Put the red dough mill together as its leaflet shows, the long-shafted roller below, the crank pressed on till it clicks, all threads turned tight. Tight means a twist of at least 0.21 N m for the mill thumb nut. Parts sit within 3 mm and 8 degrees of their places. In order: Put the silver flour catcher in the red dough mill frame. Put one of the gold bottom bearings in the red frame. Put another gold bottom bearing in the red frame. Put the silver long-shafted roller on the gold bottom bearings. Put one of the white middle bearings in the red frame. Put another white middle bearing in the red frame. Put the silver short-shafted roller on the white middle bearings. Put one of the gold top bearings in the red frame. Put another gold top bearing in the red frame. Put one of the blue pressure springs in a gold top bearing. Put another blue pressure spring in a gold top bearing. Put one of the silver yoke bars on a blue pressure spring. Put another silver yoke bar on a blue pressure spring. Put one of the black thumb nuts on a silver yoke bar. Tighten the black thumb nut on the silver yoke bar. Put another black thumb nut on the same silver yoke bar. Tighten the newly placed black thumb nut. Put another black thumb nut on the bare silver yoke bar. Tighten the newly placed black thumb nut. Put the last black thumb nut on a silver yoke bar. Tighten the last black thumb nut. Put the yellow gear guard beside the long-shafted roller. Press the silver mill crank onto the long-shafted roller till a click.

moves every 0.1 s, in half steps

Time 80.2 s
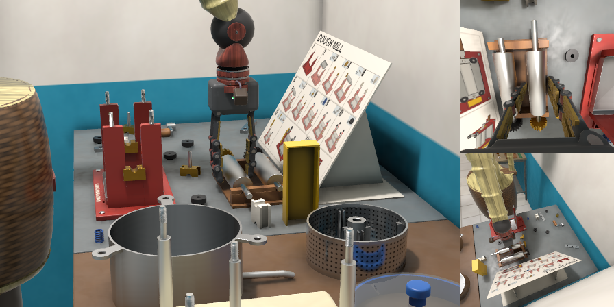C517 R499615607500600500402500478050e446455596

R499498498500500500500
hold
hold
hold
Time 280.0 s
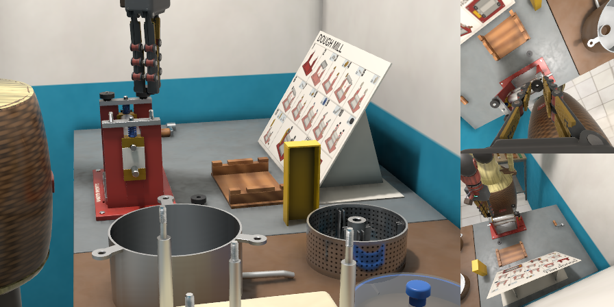C517 R462565583499600500472500404027e390421582

R498524489
R497514499500500500500
hold
hold
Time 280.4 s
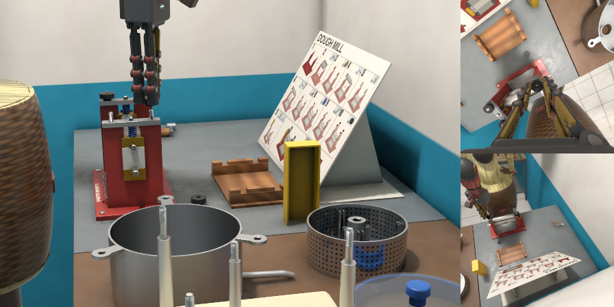C517 R462569582499600500472499404027e393422582

hold
hold
hold
R501498497
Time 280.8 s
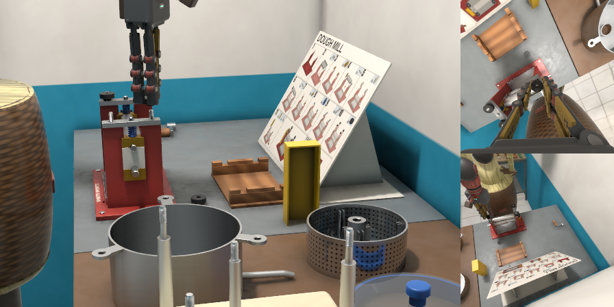C517 R462569581499600500472499404027e393422582

R500500496
R500502496501500497500
R499504498
R499508498
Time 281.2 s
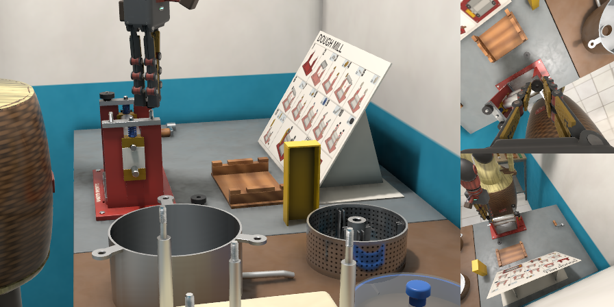C517 R462570581500600500472500404027e393422581

R499512498
R499512498
R497512499
R497518499
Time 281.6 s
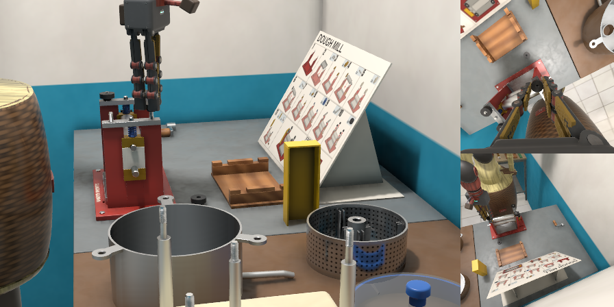C517 R462572581500600500472500404027e395423581

R497520499
R499510498
hold
hold
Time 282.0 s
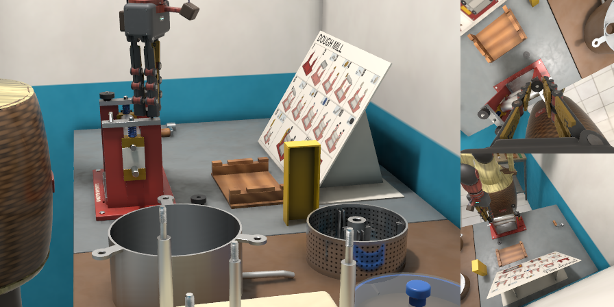C517 R462574581500600500472500404027e397424581

R499500498500546500500
R499500498500592500500
R499500498500612500500
R499500498500614500500
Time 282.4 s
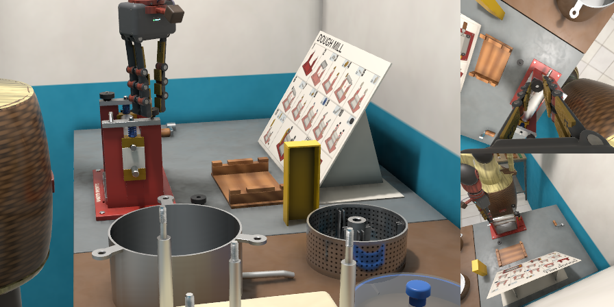C517 R462574581500600500420500440027e397424581

R499500498500614500500
R499500498500612500500
R499500498500612500500
R499500498500614500500
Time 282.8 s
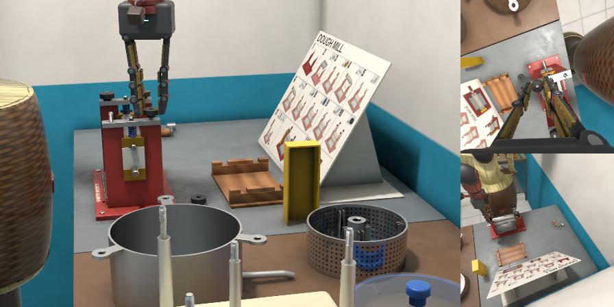C517 R462575581500600500402500518027e397424581

R499500498500614500500
R499500498500614500500
R499498498500614500500
R499498498500614500500
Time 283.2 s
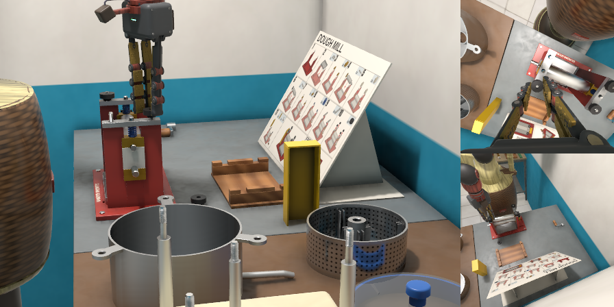C517 R462575581501600500447500585027e397424581

R499498498502614499500
R499498498502612499500
R501498497500612500500
R501498497500612500500
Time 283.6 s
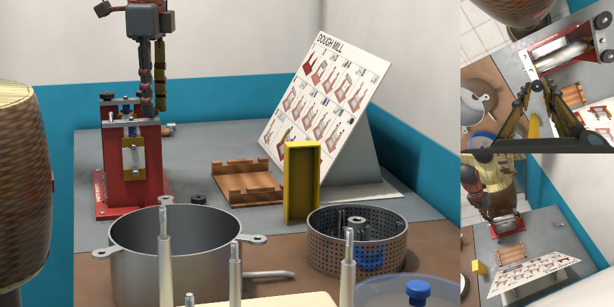C517 R462575581501600500527500596027e397424581

R501498497500614500500
R501498497500614500500
R501498497500612500500
R499498498500612500500
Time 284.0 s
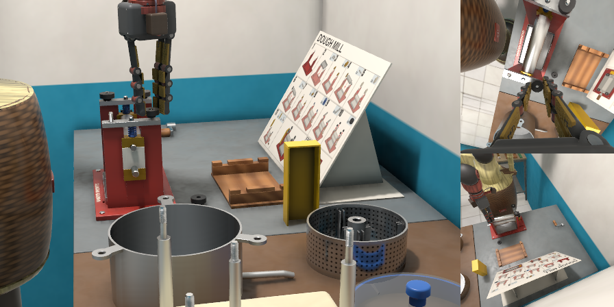C517 R462575581500600500589500545027e397424581

R499498498499612498500
R499498498499612498500
R498498497500612500500
R498498497500614500500
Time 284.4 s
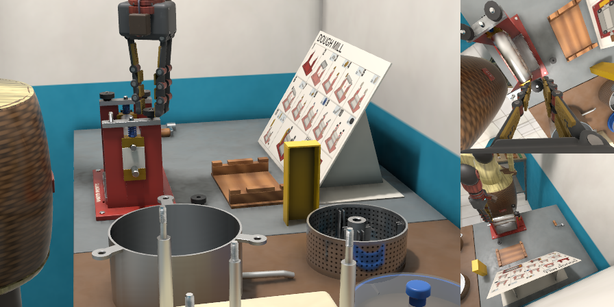C517 R462575581500600500593500464027e397424581

R498498497499614498500
R499498498500612500510
R499498498500612500508
R499498498500604500500
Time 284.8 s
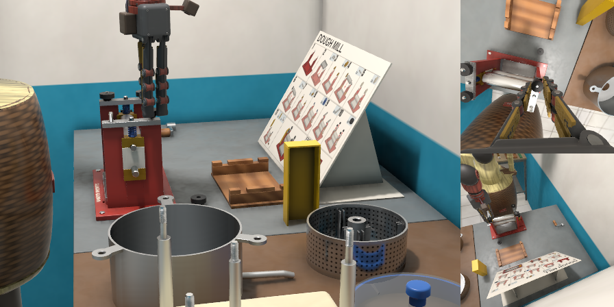C517 R462575581500600500537500407027e397424581

R499498498500566500500
hold
R499496498499504498500
hold
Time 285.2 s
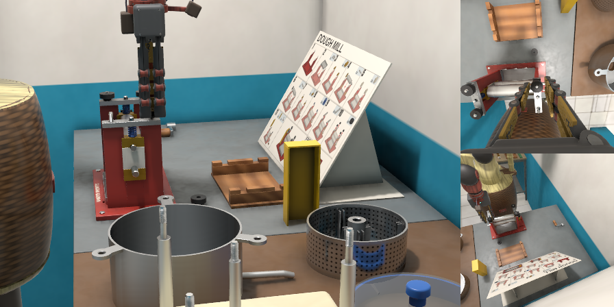C517 R462575581501600500517500402035e397424581

hold
hold
hold
R497500499
R497502499500492500500
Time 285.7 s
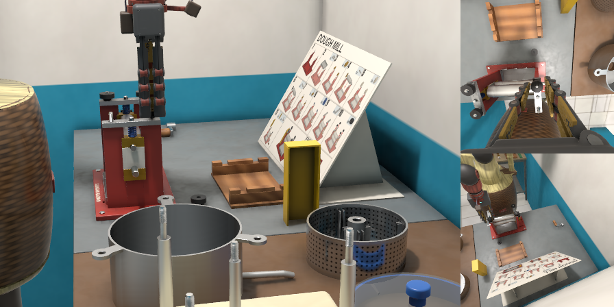C517 R462575581501600500518500402035e397424581

R497500499500454500500
R499498498500412500500
R499496498500390500500
R499498498500388500500
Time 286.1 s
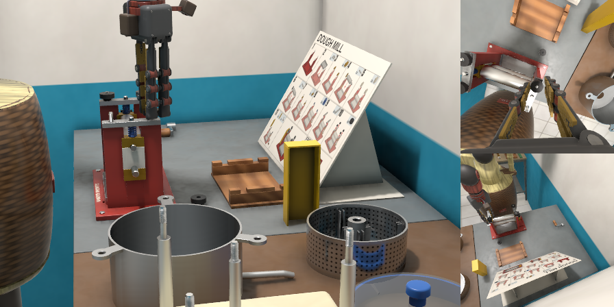C517 R462575581501600500566499425035e397424581

R497498499500388500500
R497498499500388500500
R497496499500386500500
R499496498500386500500
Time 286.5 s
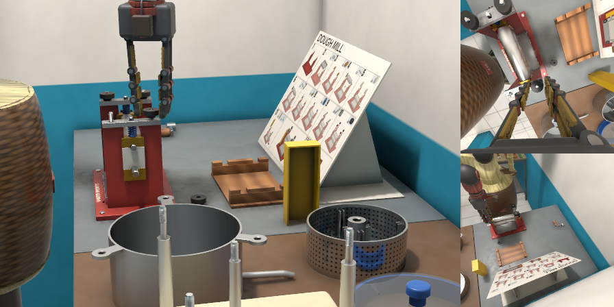C517 R462575581501600500600499498035e397424581

R499498498500388500500
R499498498500388500500
R497498499500388500500
R497496499500388500500
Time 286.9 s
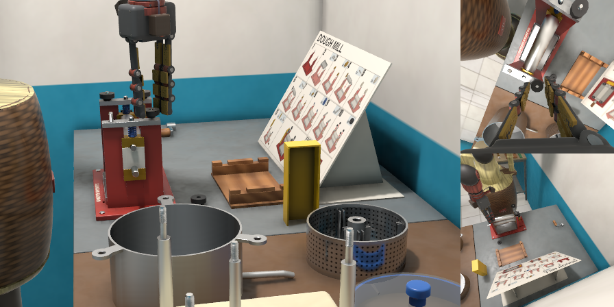C517 R462575581501600500569500573035e397424581

R497496499500386500500
R499498498500386500500
R499498498500388500500
R499498498500388500500
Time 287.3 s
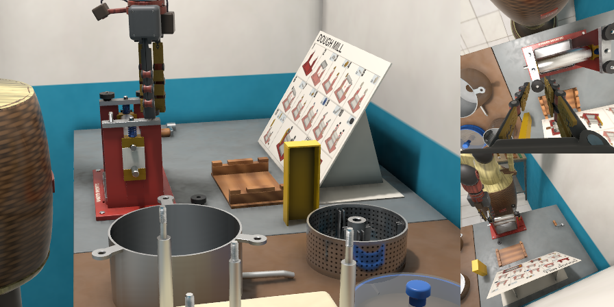C517 R462575581501600500492500600035e397424581

R499498498500388500500
R497498499500388500500
R497496499500386500500
R497496499500386500500
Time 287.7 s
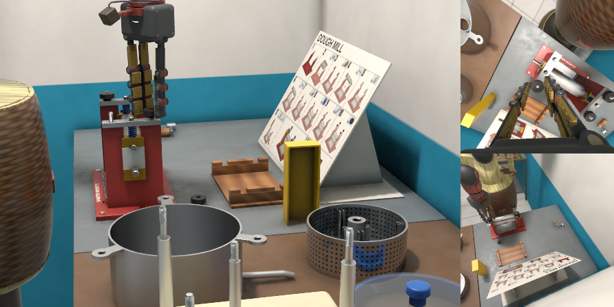C517 R462575581500600500421500561035e397424581

R499498498500388500500
R499498498500388500500
R497498499500388500500
R497496499502388499500
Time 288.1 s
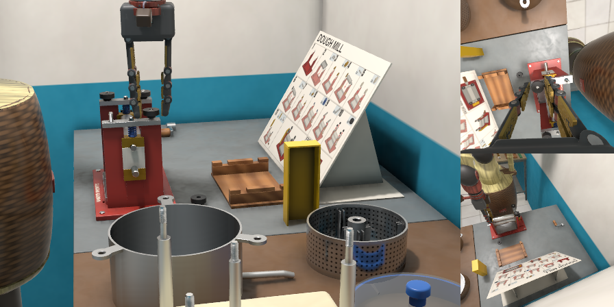C517 R462575581500600500402500482035e398424581

R497496499502386499500
R499496498500386500482
R499498498499388498500
R500498500499396498500
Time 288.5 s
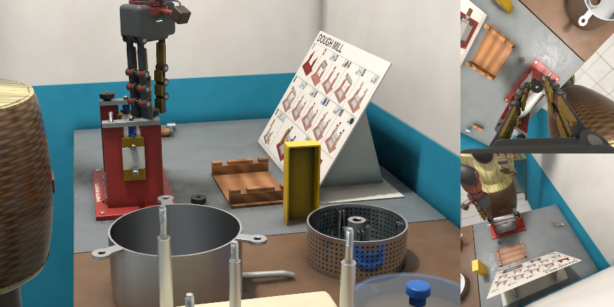C517 R462575581500600500447500415035e398424581

R497498499500434500500
R497498499500482500500
R496498498500542500500
R496498498500590500500
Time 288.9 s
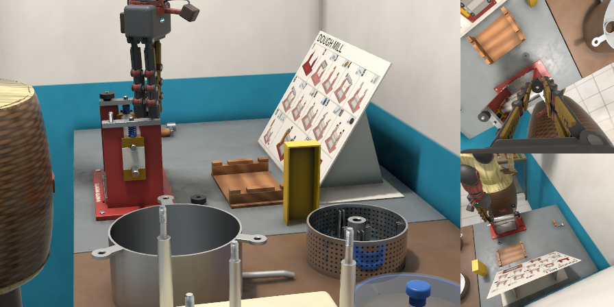C517 R462575581501600500462500407027e397424581

R496498498501610502500
R496498498501614502500
R497496499500614500500
R497496499500612500500
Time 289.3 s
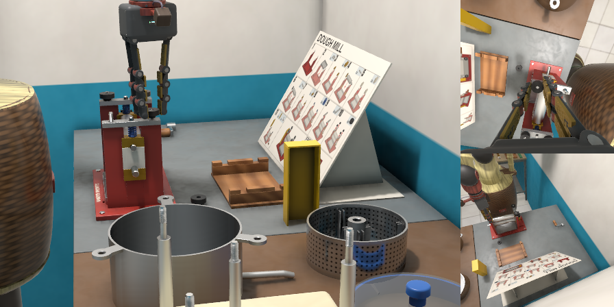C517 R462575581500600500406500465027e397424581

R497496499500612500500
R497496499500614500500
R498496501500614500500
R498496501502612499500
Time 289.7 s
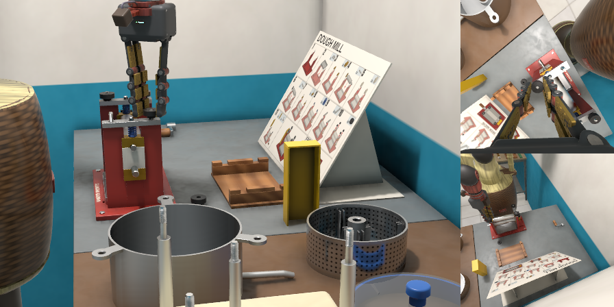C517 R462575581500600500411500546027e397424581

R500496500502612499500
R500496500500614500500
R500496500500612500500
R502496499502612499500
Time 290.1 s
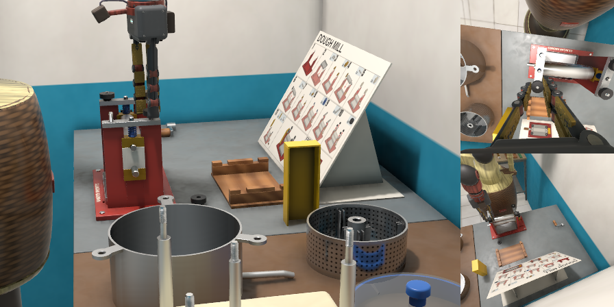C517 R462575581500600500474500597027e397424581

R502496499502614499500
R502496499500614500500
R502496499499612498500
R502496499499612498500
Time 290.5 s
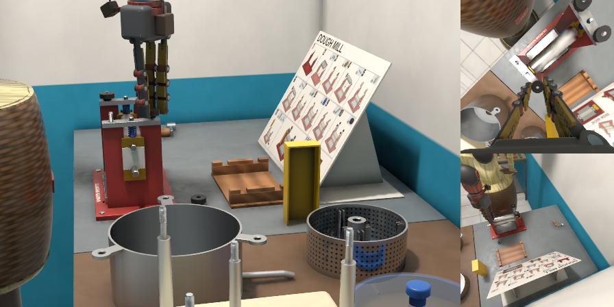C517 R461575581500600500554500584027e398424581

R502496496499614498500
R502496496500614500500
R502496496500612500500
R501496495499612498500
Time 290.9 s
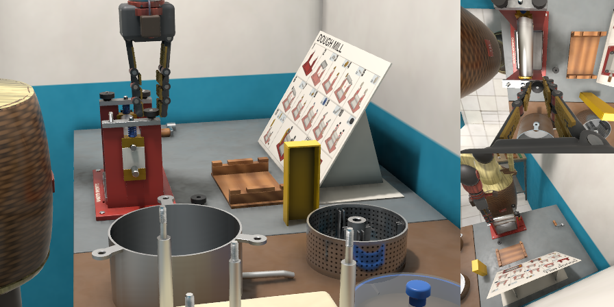C517 R462575581500600500599500516027e398424581

R501496495499612498500
R500496496500614500500
R500496496500614500500
R500496496498612501510
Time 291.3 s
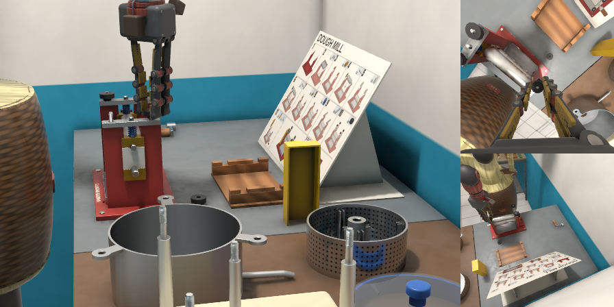C517 R462575581501600500578500437027e398424581

R499496494498612501508
R497496495500606500500
R497494495500568500500
hold
